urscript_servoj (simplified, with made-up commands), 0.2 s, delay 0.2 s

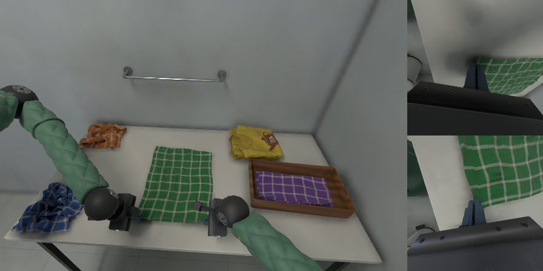R joints 55 58 -80 123 -112 55 -56, 604 -160 29, 12 44 -89, 85 41 32, 3. L joints 78 39 -116 137 35 -80 43, 494 71 30, 38 -5 -92, 85 40 33, 3. Torso joints 709. Base. Camera 264 -315 745, 68 36 -64, 48 -88 2
right: servoj([0.9514, 1.0172, -1.4042, 2.1447, -1.9552, 0.9665, -0.9764])
right: rq_move(249)
left: servoj([1.3538, 0.6725, -2.0194, 2.3952, 0.6052, -1.3960, 0.7559])
left: rq_move(249)
set_torso([0.709])
set_base([0.000, 0.000, 0.0000])

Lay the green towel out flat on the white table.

right: servoj([0.9677, 1.0149, -1.4059, 2.1608, -1.9664, 1.0169, -0.9399])
right: rq_move(194)
left: servoj([1.3663, 0.6798, -2.0064, 2.4034, 0.6537, -1.3803, 0.7469])
left: rq_move(194)
set_base([0.000, 0.000, 0.0001])
